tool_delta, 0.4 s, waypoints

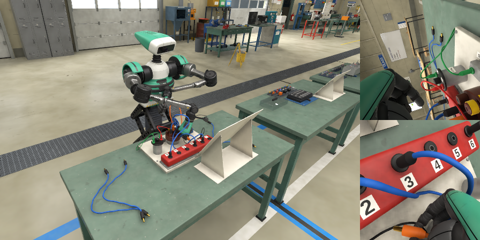R 78 847 1293, 4 90 43, -49 40 -78, 1, tips 15 34 125, 16 58 125, 7 44 65, -10 41 57, -22 41 52. L -65 727 1384, 47 46 -75, 83 5 55, 15, tips 15 -26 125, 15 -67 125, 7 -44 74, -10 -41 66, -22 -39 60. Base. Camera 917, 2 48 88, 100 -4 0

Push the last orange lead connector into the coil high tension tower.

R500499495500501500499t502516495i502485495m500500498r500501499l500501499 L500500500500500500501t500500500i500500500m500500500r500500499l500500499 B500500500
